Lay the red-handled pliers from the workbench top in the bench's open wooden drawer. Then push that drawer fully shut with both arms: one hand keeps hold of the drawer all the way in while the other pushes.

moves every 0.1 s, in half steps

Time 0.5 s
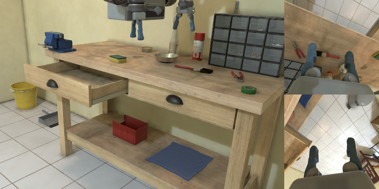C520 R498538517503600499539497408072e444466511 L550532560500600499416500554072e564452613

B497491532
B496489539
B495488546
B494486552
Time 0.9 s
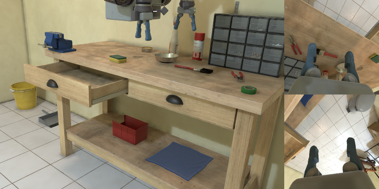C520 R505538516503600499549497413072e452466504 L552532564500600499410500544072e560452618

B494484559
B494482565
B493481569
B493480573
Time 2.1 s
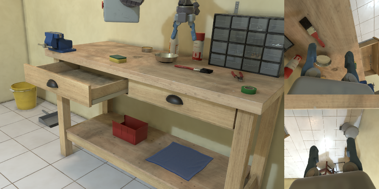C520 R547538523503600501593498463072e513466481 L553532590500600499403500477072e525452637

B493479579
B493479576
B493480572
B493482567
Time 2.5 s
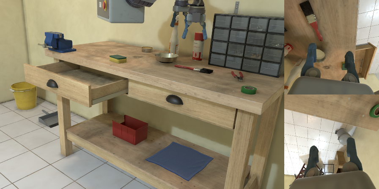C520 R559538532503600502599498485072e536466483 L549532598501600499410500456072e511452638

B494484561
B494485555
B495487549
B496488543
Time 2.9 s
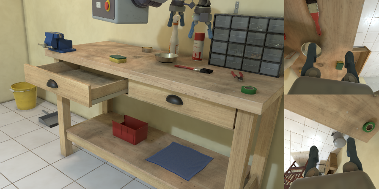C520 R566538540502600502600498502072e552466488 L545532604501600499419500441072e501452637

B496490536
B497493528
B498495520
B499497512
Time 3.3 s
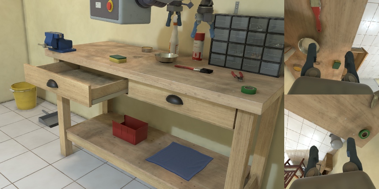C520 R569538545502600502599498511072e560466491 L543532607501600500425500434072e496452635

hold
hold
hold
hold
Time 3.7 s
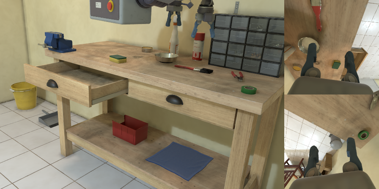C520 R570538545502600503599497512072e560466492 L543532607501600500425500434072e496452635

R518510511504504501500
R539522526511506502500
R566540543519510505500
R585552554527514503500
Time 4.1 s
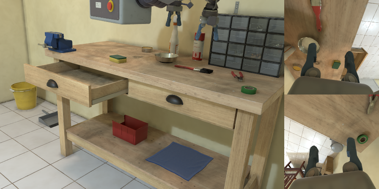C520 R576542550500600509600499508072e562467493 L543532607501600500425500434072e496452635

R598564560533516502500
R606570559535518500500
R610572558538516499500
R615570555542516497500
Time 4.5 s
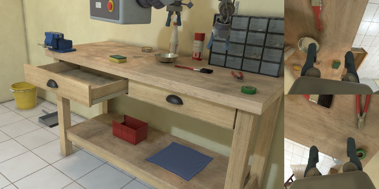C520 R593554560500596528600501499072e569473498 L543532607501600500425500434072e496452635

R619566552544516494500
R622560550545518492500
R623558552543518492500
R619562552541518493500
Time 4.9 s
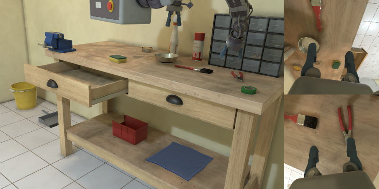C520 R613564569506586550599500489072e574481504 L543532607501600500425500434072e496452635

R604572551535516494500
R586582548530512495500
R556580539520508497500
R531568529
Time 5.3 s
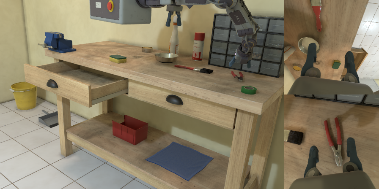C520 R626577577510578562599501483072e580493515 L543532607501600500425500434072e496452635

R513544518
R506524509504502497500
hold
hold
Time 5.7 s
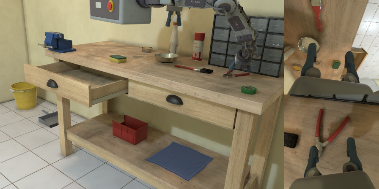C520 R627581578512577563598500482072e580499518 L543532607501600500425500434072e496452635

R500500500
hold
R498498502500506500500
R495498507500514500500
R492498512500524500500
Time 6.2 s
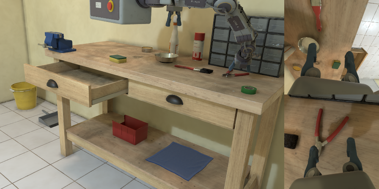C520 R627581579514577563598500479072e580498518 L543532607501600500425500434072e496452635

R490500514500534500500
R489500516502540500500
R487500519502542500500
R485498519502542500500
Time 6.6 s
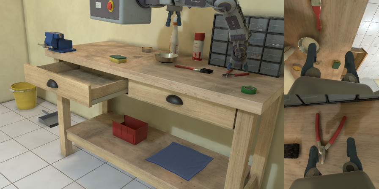C520 R625581581526576559591500459072e580497516 L543532607501600500425500434072e496452635

R485498519500542500500
R483498521500542500500
R482496523500542500500
R482498523500540500500
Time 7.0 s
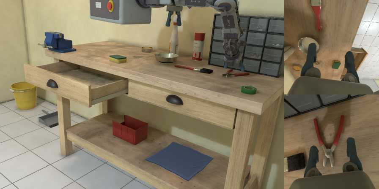C520 R623580585540576551579500438072e580497517 L543532607501600500425500434072e496452635

R483500521502534500500
R488504514502524500500
R493504509
hold
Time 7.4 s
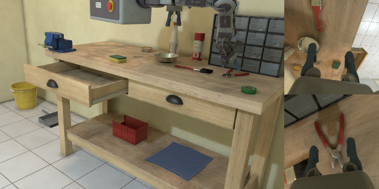C520 R620581587548576545568501427072e581497520 L543532607501600500425500434072e496452635

hold
hold
R505522503
R509540505498498500500
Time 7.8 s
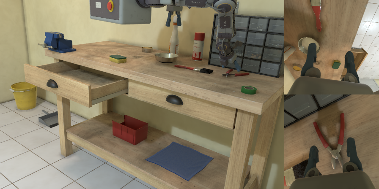C520 R621582588548575545568501426072e581498521 L543532607501600500425500434072e496452635

R509548505
R507540503
R502530502
R502522502
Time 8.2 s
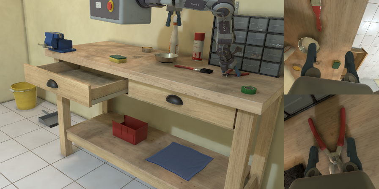C520 R622589588547576544568500427072e581502525 L543532607501600500425500434072e496452635

R502514502
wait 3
R500502500500500500493
R500498500500500500490
R500498500500500500490
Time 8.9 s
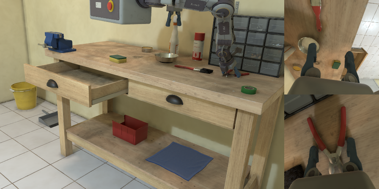C520 R622590589548576544568500427072e581503525 L543532607501600500425500434072e496452635

hold
R500498500500500500475
hold
hold
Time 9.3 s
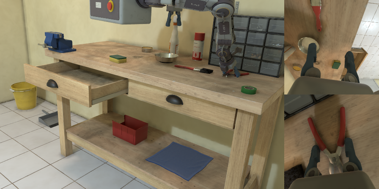C520 R622589589548576544568500427062e581503525 L543532607501600500425500434072e496452635

hold
hold
hold
R500502500500500500493
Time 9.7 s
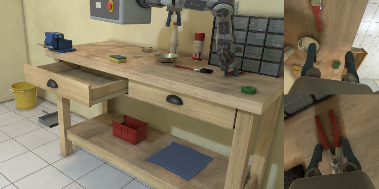C520 R622589589548576545568500427047e581503525 L543532607501600500425500434072e496452635

hold
hold
R500502500500500500513
hold
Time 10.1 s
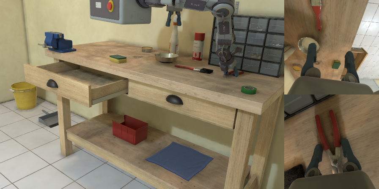C520 R622589589548576545568500427047e581503525 L543532607501600500425500434072e496452635

hold
R500502500
hold
hold
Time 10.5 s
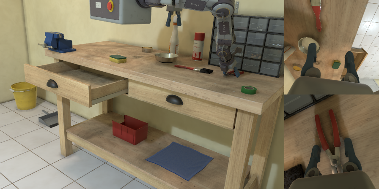C520 R622589588548576544568500427060e581503525 L543532607501600500425500434072e496452635

R500500502500500500504
R505500505
R510500508
R512500510
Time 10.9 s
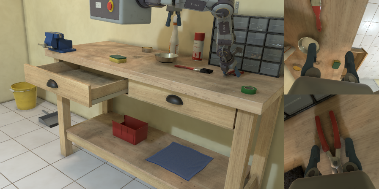C520 R623590589548576545568500427064e581503526 L543532607501600500425500434072e496452635

R512500510
R508500509
hold
hold
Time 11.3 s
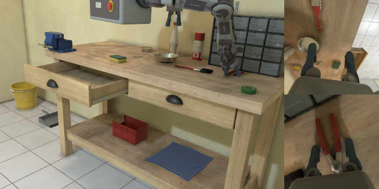C520 R624590591548576544568500427064e581503527 L543532607501600500425500434072e496452635

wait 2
R500500500500500500490
R500502500500500500460
R500502500500500500460
R500502500500500500460
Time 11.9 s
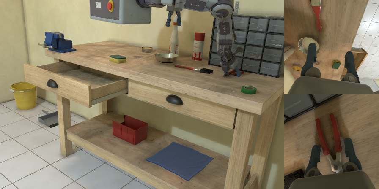C520 R624589591548576545568500427058e581503528 L543532607501600500425500434072e496452635

R500502500500500500490
R500504502500500500490
R500504502500500500471
R498504502
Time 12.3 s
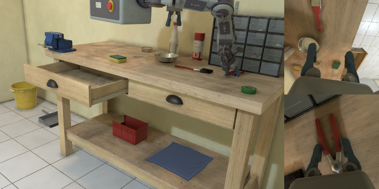C520 R624589590548576545568500427049e581503527 L543532607501600500425500434072e496452635

hold
hold
hold
R500500500
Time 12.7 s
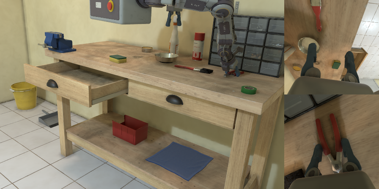C520 R624589591548576545568500427048e581503527 L543532607501600500425500434072e496452635

R498484500
R496462503500498500500
R487424504502490500500
R475398506502480500500
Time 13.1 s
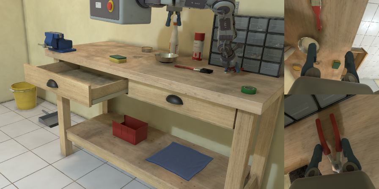C520 R623582591547576546570500429048e581500525 L543532607501600500425500434072e496452635

R457390512502468502500
R444396516500460502500
R431410522500454502500
R420422528502452502500
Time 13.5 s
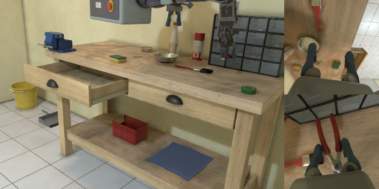C520 R614566593535576555584501446048e580490516 L543532607501600500425500434072e496452635

R411432534502452502500
R402438542501452504500
R394440555500452502500
R391442564500454502500
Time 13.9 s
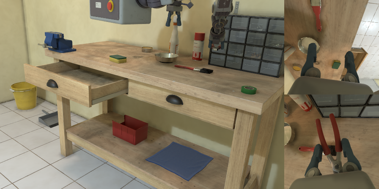C520 R598555601518576563595502470048e579484514 L543532607501600500425500434072e496452635

R393444574500454500500e503472542
R402446576500454498500
R422456566500460498500
R444466552502466498500
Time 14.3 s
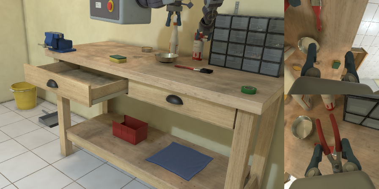C520 R583547612503576565600501494048e579479522 L543532607501600500425500434072e496452635

R469480530502478498500
hold
R497496505
hold
hold
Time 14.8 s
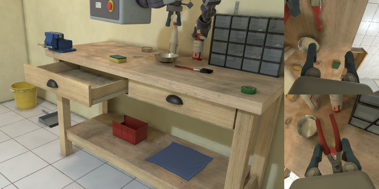C520 R580545615499576565600500502048e579478525 L543532607501600500425500434072e496452635

B498501501
B494503502
B486507504
B478510507
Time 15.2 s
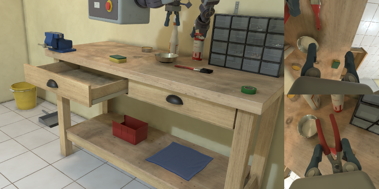C520 R578545615499576565600500502048e576478525 L541532607501600500425500433072e493452635

B471514510
B465517512
B459520513
B453522515
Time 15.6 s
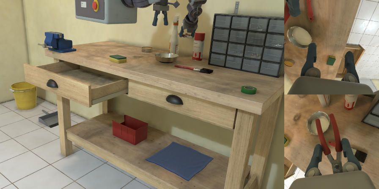C520 R559545616496576565600500506048e562478525 L523532606501600500428500431072e475452632

B448524517
B444526519
B440528519
B438529520
